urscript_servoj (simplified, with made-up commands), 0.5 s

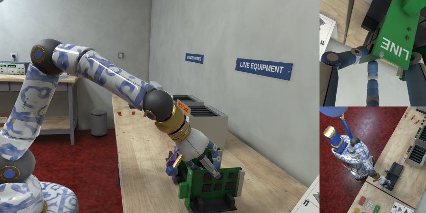R joints -7 16 -38 101 48 37 -147, 611 -177 112, 66 0 -75, 3 100 2, 18, tips 0 -17 147, 15 9 147, -14 8 146. Torso joints 418. Base. Camera 313 -689 432, 25 94 -25, 97 -24 5
servoj([-0.1220, 0.2784, -0.6604, 1.7566, 0.8458, 0.6425, -2.5618])
rq_move(222)
set_thumb([0.000, -0.017, 0.147])
set_index([0.015, 0.009, 0.147])
set_middle([-0.014, 0.008, 0.146])
set_torso([0.418])
set_base([0.000, 0.000, 0.0000])

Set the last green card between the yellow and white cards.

servoj([-0.1234, 0.2761, -0.6607, 1.7582, 0.8448, 0.6408, -2.5610])
rq_move(246)
set_thumb([0.000, -0.009, 0.147])
set_index([0.008, 0.005, 0.147])
set_middle([-0.009, 0.005, 0.147])
set_base([0.000, 0.000, -0.0002])
